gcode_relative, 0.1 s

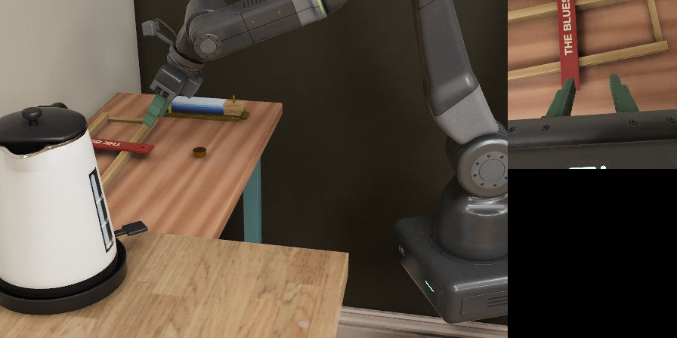R 624 -243 76, 44 -26 -86, -50 -87 1, 46. Camera 743 1129 620, -20 -88 -44, -97 23 -2

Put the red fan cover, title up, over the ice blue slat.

G91 G1 X9.7 Y7.1 Z-8.2
